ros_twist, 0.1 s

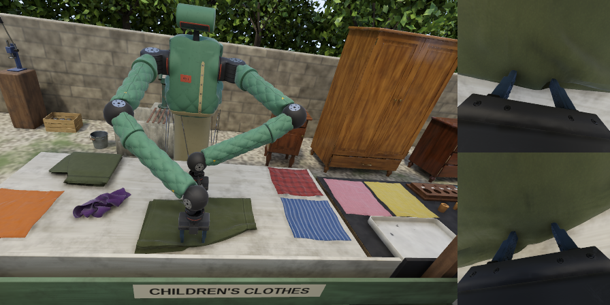R 940 60 817, -1 0 -100, 0 100 0, 70. L 710 59 818, 0 1 -100, 0 -100 -1, 68. Base. Camera 1568 56 1565, -86 13 -48, 8 99 12

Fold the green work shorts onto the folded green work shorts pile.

right_twist: {linear: {x: -0.002, y: 0.000, z: -0.014}, angular: {x: 0.00, y: 0.00, z: 0.00}}
right_gripper: {position: 0.070}
left_twist: {linear: {x: 0.001, y: 0.000, z: -0.003}, angular: {x: 0.00, y: 0.00, z: 0.00}}
left_gripper: {position: 0.068}
cmd_vel: {linear: {x: 0.000, y: 0.000}, angular: {z: 0.00}}
